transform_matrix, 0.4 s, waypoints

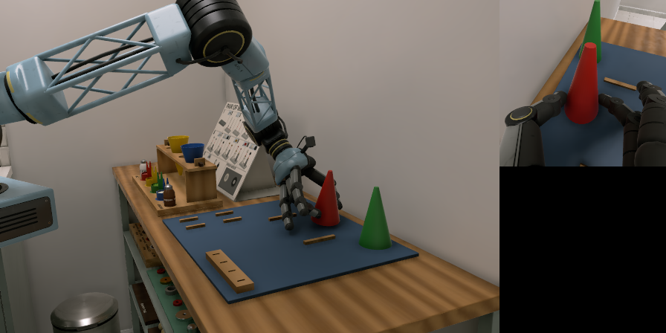R 721 -380 56, -13 -74 -66, -98 20 -2, 53, tips 0 -40 176, 30 102 173, 0 36 178, -30 107 170. Base. Camera -261 -901 411, 78 59 -22, 60 -80 -4
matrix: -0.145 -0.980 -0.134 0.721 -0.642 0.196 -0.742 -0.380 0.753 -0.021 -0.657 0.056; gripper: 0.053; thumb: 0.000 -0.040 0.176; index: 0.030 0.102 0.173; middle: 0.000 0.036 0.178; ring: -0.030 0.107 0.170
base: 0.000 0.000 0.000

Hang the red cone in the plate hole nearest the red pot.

matrix: -0.338 -0.938 -0.079 0.715 -0.907 0.347 -0.240 -0.344 0.252 -0.010 -0.968 0.062; gripper: 0.038; thumb: 0.000 -0.027 0.173; index: 0.030 0.096 0.176; middle: 0.000 0.017 0.174; ring: -0.030 0.101 0.173
base: 0.000 0.000 0.001
